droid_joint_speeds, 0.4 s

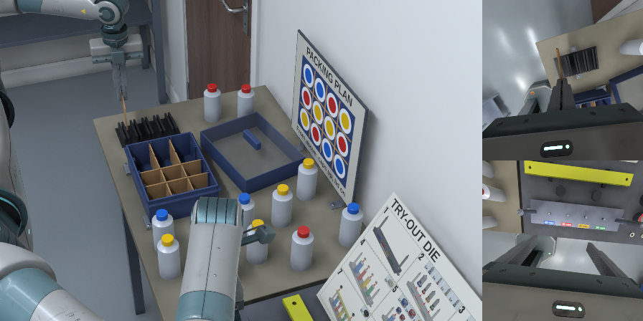R joints 112 66 -106 136 99 -86 69, 417 -314 216, 0 0 -100, 0 -100 0, 128. L joints 97 93 -99 121 -92 88 -66, 397 538 152, 0 0 -100, 100 -8 0, 2. Torso joints 769. Base. Camera 211 -1056 1228, 24 73 -64, 95 -30 1

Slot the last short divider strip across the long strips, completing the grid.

[0.00, 0.00, 0.00, 0.00, 0.00, 0.00, 0.00, 0.00, -0.03, -0.18, 0.06, 0.11, 0.03, 0.01, -0.43, 1.00, 0.000, 0.000, 0.000, 0.000]
